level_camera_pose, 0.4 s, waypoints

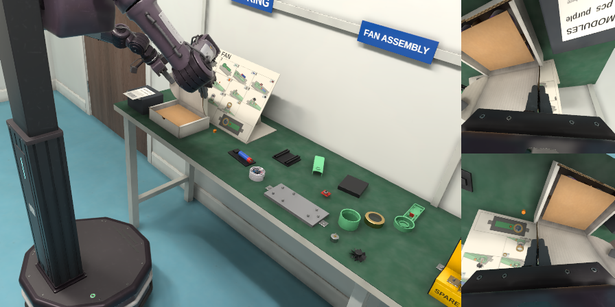R -43 665 1470, 19 91 38, -92 3 40, 2. L -190 680 1619, 58 78 25, -36 -3 93, 2. Base. Camera 829, 5 53 84, 100 -9 0
R489666617519591538408503540002 L453670655558578525464497593002 B500500500

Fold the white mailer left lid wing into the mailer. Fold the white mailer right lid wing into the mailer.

R485668616534584541421503561000 L452672651558569543443497582000
